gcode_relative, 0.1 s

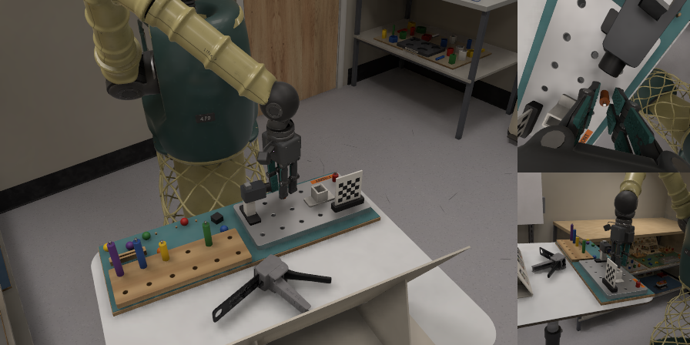R 610 156 66, 0 1 -100, -88 -47 0, 24. Camera 1524 -30 785, -80 11 -59, 18 98 -6

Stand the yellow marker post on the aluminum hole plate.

G91 G1 X1.0 Y-1.2 Z13.0 A0.1 B-0.1 C0.2 S23.6
